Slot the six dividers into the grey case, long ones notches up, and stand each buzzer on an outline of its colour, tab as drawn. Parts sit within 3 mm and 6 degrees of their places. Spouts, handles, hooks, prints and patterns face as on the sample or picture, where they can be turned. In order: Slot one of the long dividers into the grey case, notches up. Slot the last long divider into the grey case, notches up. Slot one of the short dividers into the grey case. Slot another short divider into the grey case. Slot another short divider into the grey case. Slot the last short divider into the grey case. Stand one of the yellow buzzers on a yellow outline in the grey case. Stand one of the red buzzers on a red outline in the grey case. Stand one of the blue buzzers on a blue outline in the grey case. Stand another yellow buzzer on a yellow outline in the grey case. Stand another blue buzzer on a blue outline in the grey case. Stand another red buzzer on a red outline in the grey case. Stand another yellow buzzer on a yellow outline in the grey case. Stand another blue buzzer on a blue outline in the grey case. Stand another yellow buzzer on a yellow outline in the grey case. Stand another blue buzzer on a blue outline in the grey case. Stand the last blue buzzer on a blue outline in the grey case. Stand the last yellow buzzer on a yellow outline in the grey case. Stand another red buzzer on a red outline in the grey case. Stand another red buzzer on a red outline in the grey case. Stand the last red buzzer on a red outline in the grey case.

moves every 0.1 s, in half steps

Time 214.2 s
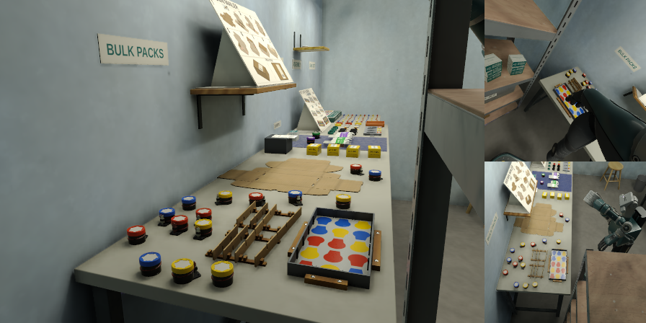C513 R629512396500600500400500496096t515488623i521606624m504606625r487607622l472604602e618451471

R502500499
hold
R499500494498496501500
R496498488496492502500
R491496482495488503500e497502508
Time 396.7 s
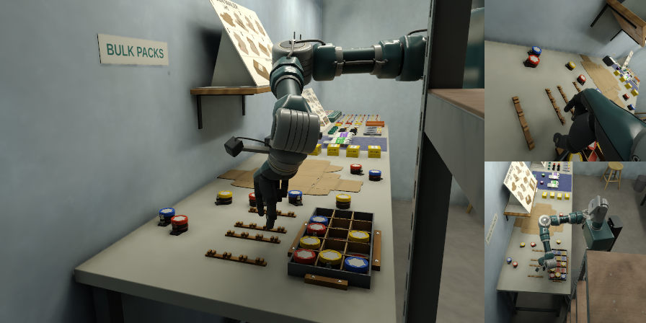C513 R506572429496600501477498597030t515516624i515578625m506543574r490540565l478540559e530495476

R391498580l501500501
R391500580500498504500
R391500580498498505500e507506539
R391498580e506512532
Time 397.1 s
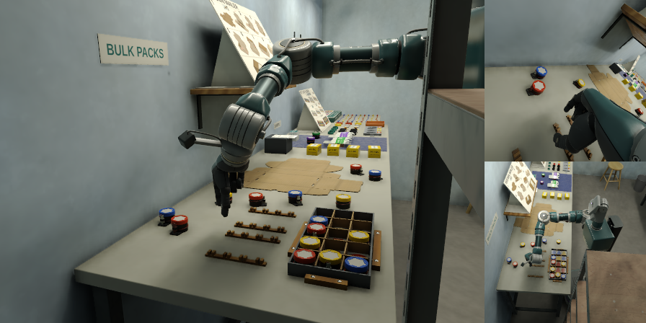C513 R483572446494600500476499597030t515516624i515578625m507543574r490540566l479539559e532493486

R391498580500500504500
R392500577
R394502576500498504500
R397502573500498504500
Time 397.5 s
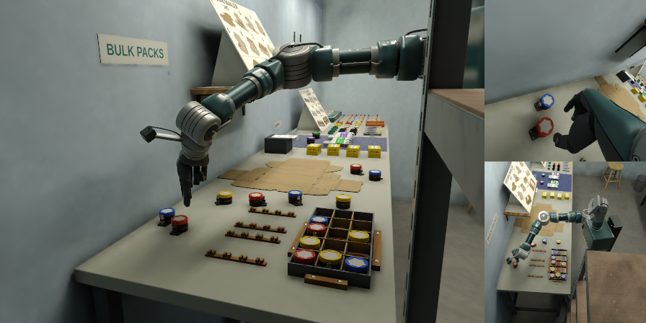C513 R459572463492600499475499597030t515516624i515578625m507543574r490540566l479539559e532496488

R415512560500498504500
R440520542500500504500
R470522520
R491516504
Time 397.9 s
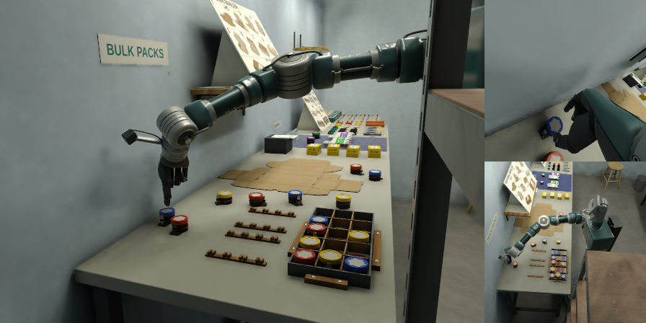C513 R448576471490600499475499597030t515516624i515578625m507543574r490540566l479539559e531502482

R500510496
hold
R503500497
hold
R504500498
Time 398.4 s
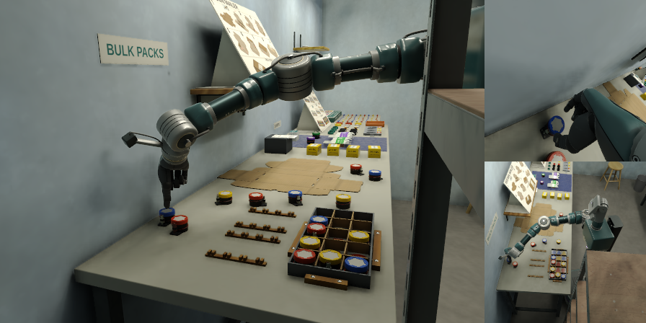C513 R448577471490599499475499597030t515516624i515578625m507543574r490540566l479539559e531503482

R504506498
R504514498
R503520497
R504522498
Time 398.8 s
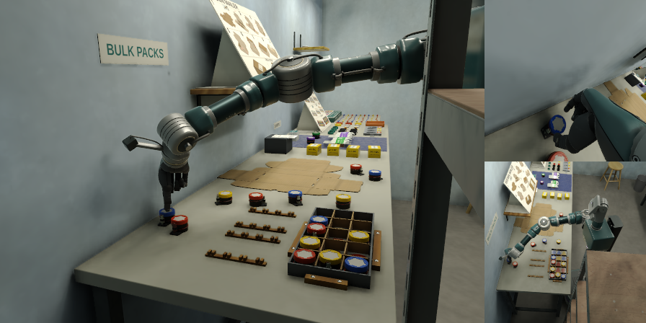C513 R448579471490599499475499597030t515516624i515578625m507543574r490540566l479539559e531504481

R504520498
R504516498
R503510497
R503508497t500502500i500497500
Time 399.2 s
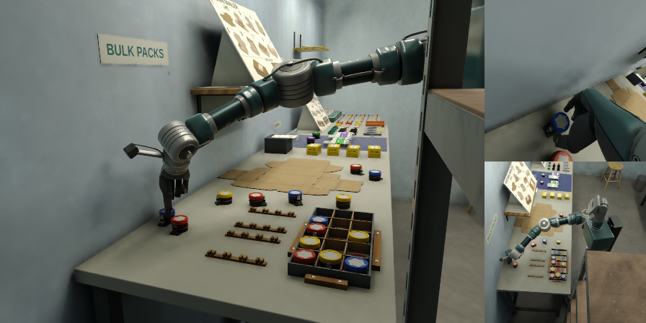C513 R448583471490599499475499597030t515516624i515578625m507543574r490540566l479539559e531507480

Rt500505500i500495500
Ri500495500
Rt500504500i500495500
Rt500503500i500495500
Rt500501500i500497500
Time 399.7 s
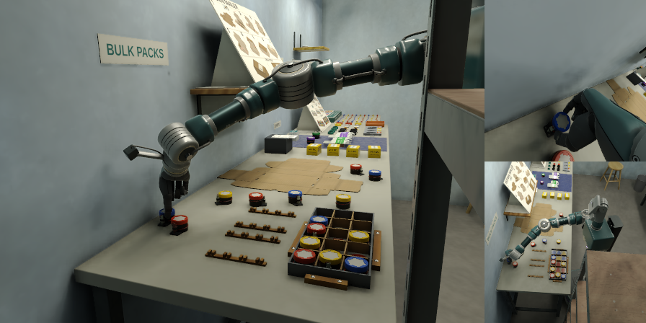C513 R448584471490599499475499597024t515519624i515573626m507543574r490540566l479539559e531507479

Rt500507499i501493498m500500498r500500498l500500499
Rt501513498i502488497m500500497r500500497l500500497
Rt501514497i502487497m500500497
Rt502515497i502487497m500500497r500500497
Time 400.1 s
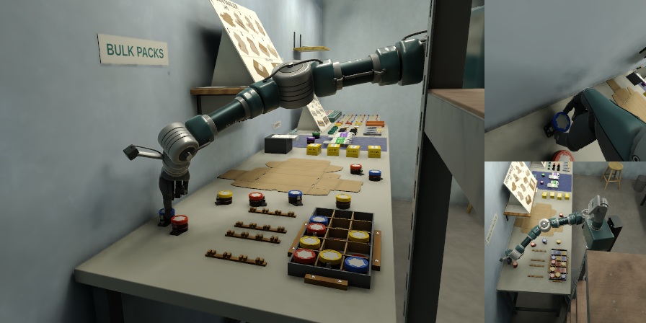C513 R448584471490599499475499597022t515520624i515571625m507544572r490540564l479540557e531507479

R504496500m500500497r500500497l501501498
Ri501486497m500500497l501501498
Rm500500497r500500497l501501498
Rm500500497l500500498
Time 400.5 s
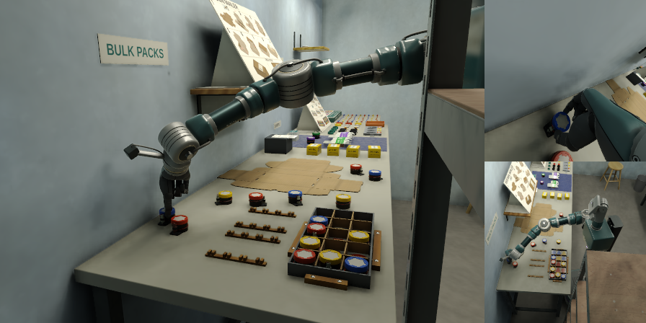C513 R448584471490599499475499597022t515521624i515571625m507544568r490540561l479541555e531507480

Rt501514497m500500497r500501497l500500498
R503494497t500512498i502488498m500500497l500500498
R503486497t500511498r500501498l500501498
R504466498t500510498i502489498m500501498r500501498
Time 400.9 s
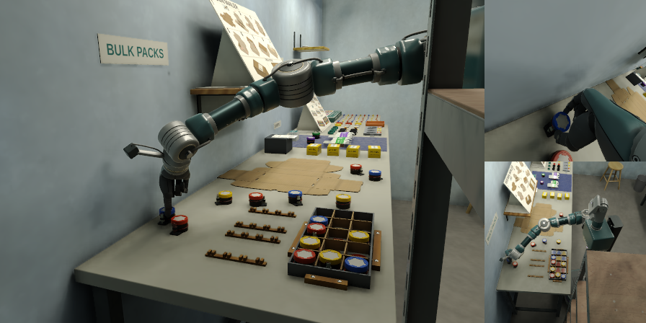C513 R448583471490599499475499597022t515521624i515571625m507544565r490541558l479541553e531506480

R506442499i502490498
R523434496r499501499l500501499
R552448494t501509498i501490498m500501499r499501499
R587468494
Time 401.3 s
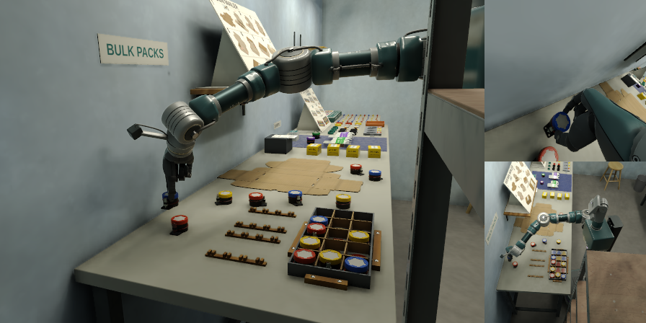C513 R451572471490599499475498597023t515521624i516571625m507545563r490542556l478542551e532497488

R616486494t501509499r500501499
R632496491i501491499
R637500488
R638500490
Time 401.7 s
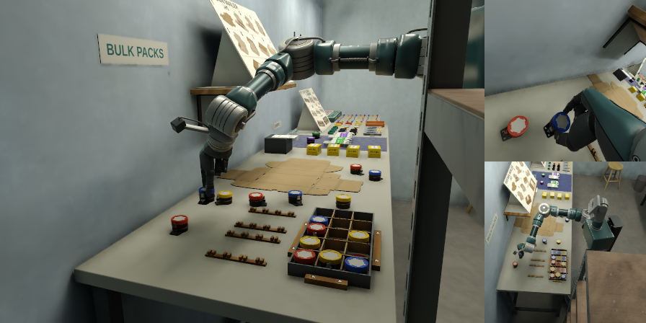C513 R478569470489599499475498597023t515520624i515571626m507545563r490543556l478542551e538490505

R638502490
R638500490499502498500
R638500490
R638502490
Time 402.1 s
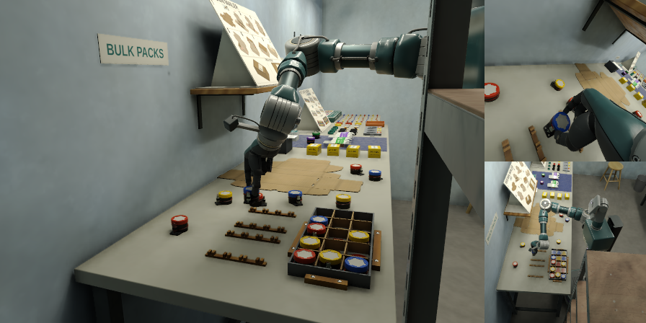C513 R507569468489599499476498597023t515520624i515572626m507545563r490543556l478542551e544489514

R640502489
R637502488e501494502
R636502489e492490486
R620506490e484492474
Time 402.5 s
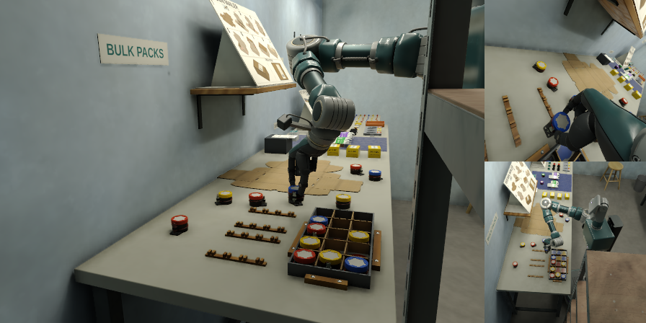C513 R535570467489599499476498597023t515520624i515572626m507545563r490543556l478542551e544489515

R595514492501502497500e480498465
R561514494e485506476
R531514497e492510488
R513510499
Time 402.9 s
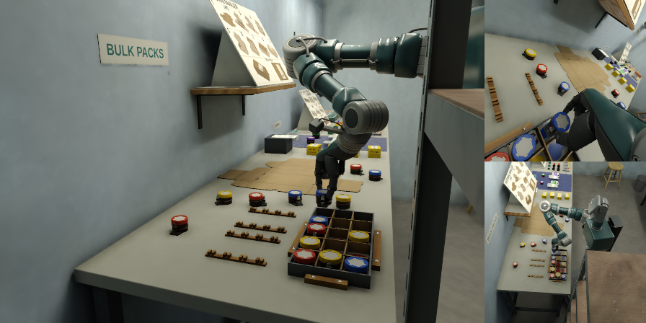C513 R549572466490599499477498597023t515520624i515571626m507545563r490543556l478542551e541490510

hold
R501500497
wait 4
R501500497
hold
hold
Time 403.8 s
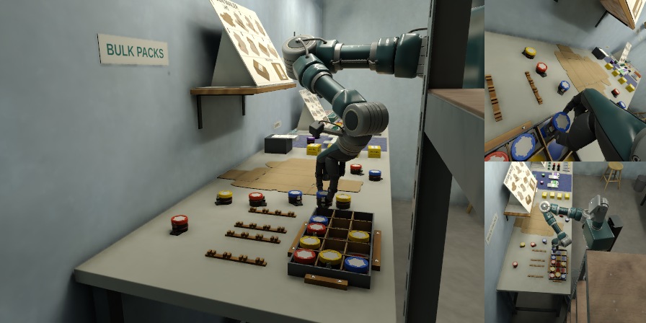C513 R549573466490600499477498597023t515520624i515571626m507545563r490543556l478542551e541490510

hold
R501512497501502502500
R501524497501504502500
R501530497
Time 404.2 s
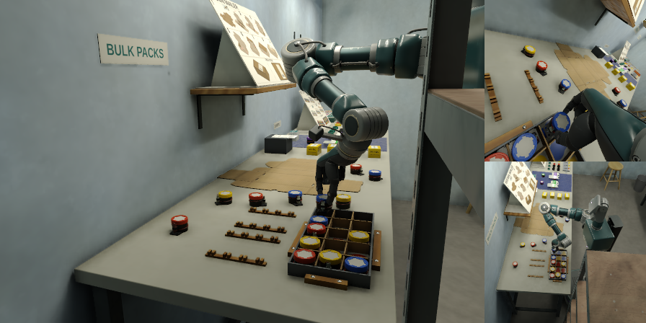C513 R549576466489599500478498598023t515520624i515571626m507545563r490543556l478542551e540492509

R501528497500502500500
R502526499500502500500
R502524499
R501518497
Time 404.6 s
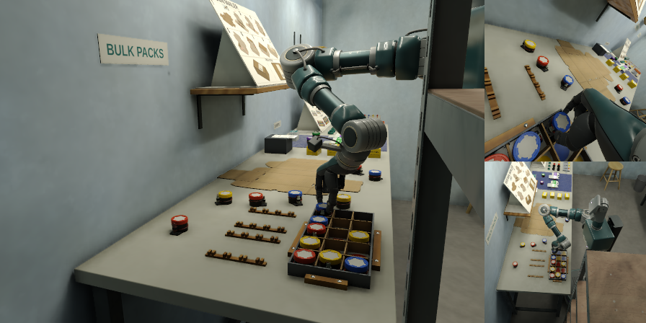C513 R549582466490599500479498598023t515520624i515571626m507545563r490543556l478542551e540497508

R501510497
R501504497
hold
hold
Rt502507499i501493499
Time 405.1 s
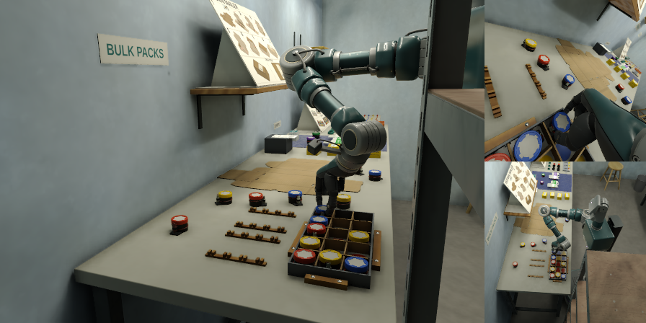C513 R549583466490599500479498598023t515520624i515572626m507545563r490543556l478542551e540498508

R502500499500498500500t500502500i500498500
Rt500499500i500501500
R502500499500502500500t499499500
R502500499500502500500t500498500i500502500
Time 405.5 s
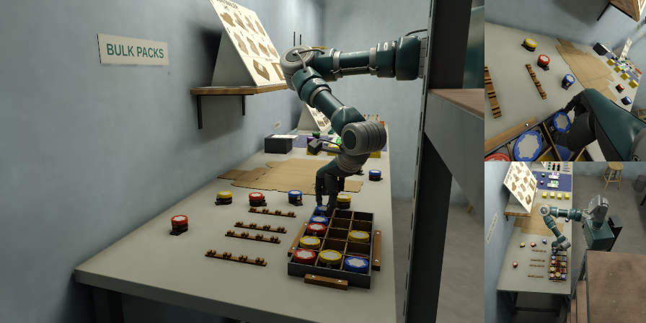C513 R549583466490599500479498598026t515518624i515573626m507545563r490543556l478542551e540498508

R501498497t500498500i500503500
R501492497t500495500i500508500m500499502r500499501l500499501
R499482498t500496500i500506500m500499505r500499502l500500503
R491466504500502500500t500499500i500503500m500499506r500498506l500499504
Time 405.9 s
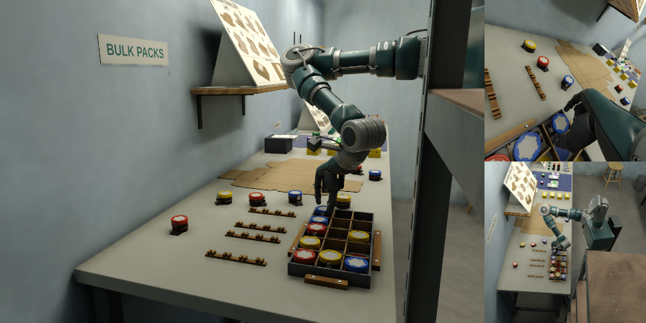C513 R549581466490599500479498598032t515515625i515579626m507544564r490542557l478542552e540496508

R477454513500506500500m500500506r500499504l501498506
R448462530501514497500t500501500m500500506
R420478547501520497500m500499505r500498503l500499502
R399492559500522496500r500498503l500500502
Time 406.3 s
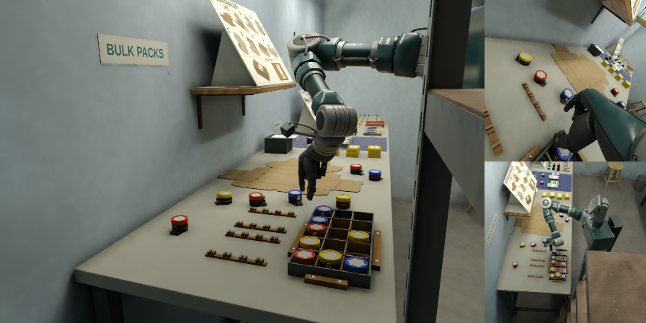C513 R536574474492600501490498599031t515515624i515579626m507544573r490540562l478540557e545488516

R392498562500524496500m500500502r500499503
R388498564500526496500r500500502l501499502
R390498563501526497500e504492505
R391498565501526497500r500501501
